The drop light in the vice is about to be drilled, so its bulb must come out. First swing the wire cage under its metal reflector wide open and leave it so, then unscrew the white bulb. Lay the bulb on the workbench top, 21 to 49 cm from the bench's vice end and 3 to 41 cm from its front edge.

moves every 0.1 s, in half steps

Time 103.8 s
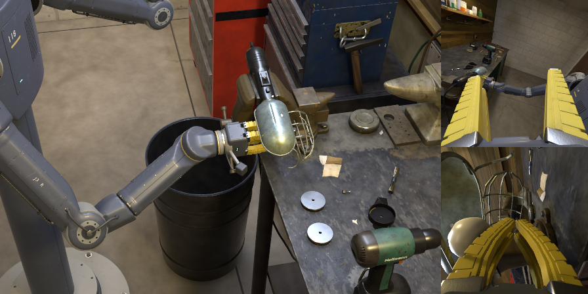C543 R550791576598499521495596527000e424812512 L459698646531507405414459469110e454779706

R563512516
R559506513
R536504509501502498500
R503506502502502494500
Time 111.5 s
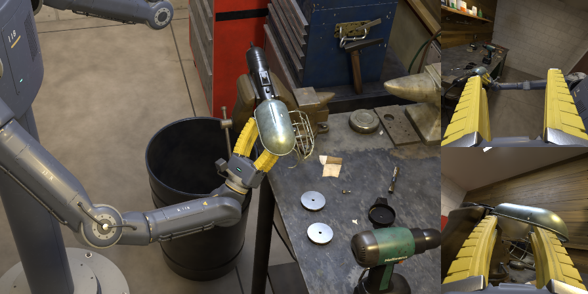C543 R539777567546427551567491427066e435800502 L459698646531507405414459469110e454780706

R514484508490490500500
R510488507492492501491
R505490506494494501500
R504490505
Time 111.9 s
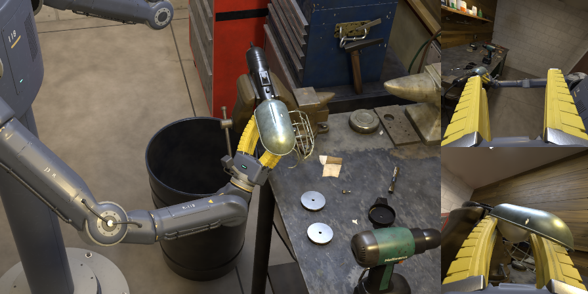C543 R541776568543430557571487431066e439795500 L459698646531507405414459469110e454780706

hold
hold
R502494501502500501485
hold
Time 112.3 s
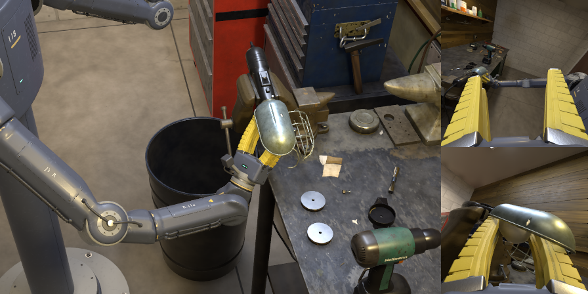C543 R541776569543430557571487430056e439795500 L459698646531507405414459469110e454780706

R503494500502498501500
R499494502
hold
R499494502502500501494
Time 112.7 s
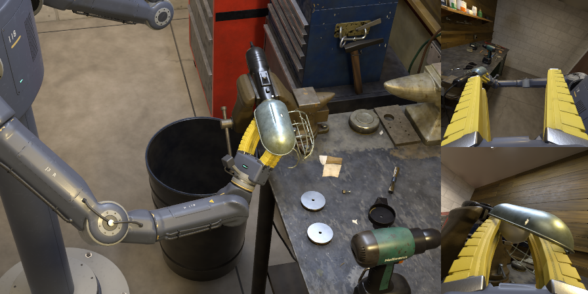C543 R541776568543431558571487431054e439795500 L459698646531507405414459469110e454780706

R499494502500504493500
R500494503501510486500
R500494503500514480500
R500494503498514479500
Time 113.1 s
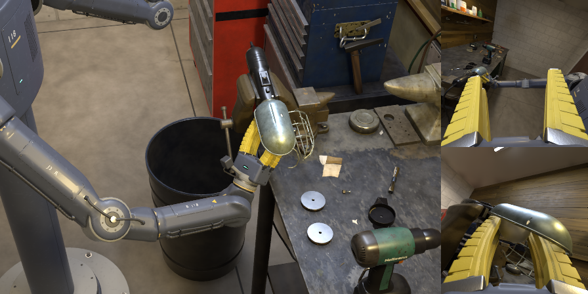C543 R541775568539427556565479427053e440795503 L459698646531507405414459469110e454780706

R502496504501514478500
R502496504502512477500
R502496504502512477500
R503498502504512478500
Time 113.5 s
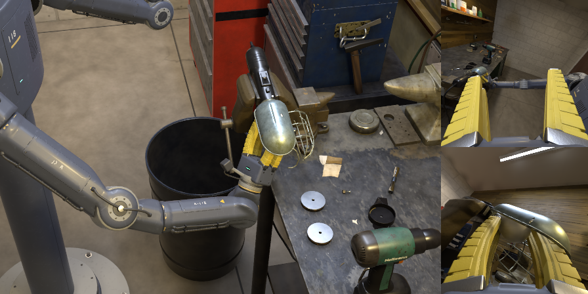C543 R541775568530421553555469422053e444794511 L459698646531507405414459469110e454779706

R503500500507512480500
R503504500507510483500
R502506497507508493500
R502508494507506500500
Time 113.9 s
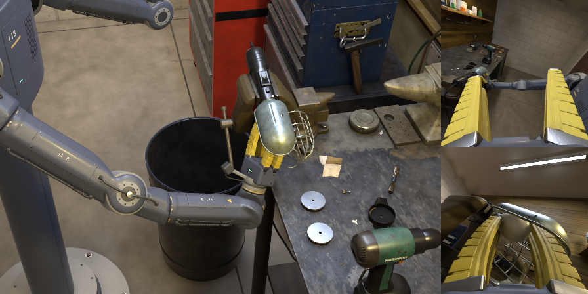C543 R541776568526416548548468418053e448792522 L459698647531507405414459469110e453779706

R502504494506504502500
hold
hold
hold
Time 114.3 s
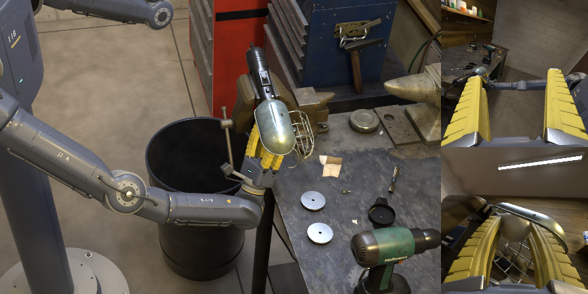C543 R541776567526415547548469418053e448792523 L459698646531507405414459469110e454780706

R501504496503498512500
R501508491507496525490
R498512489507496527500
R500512490507496525500
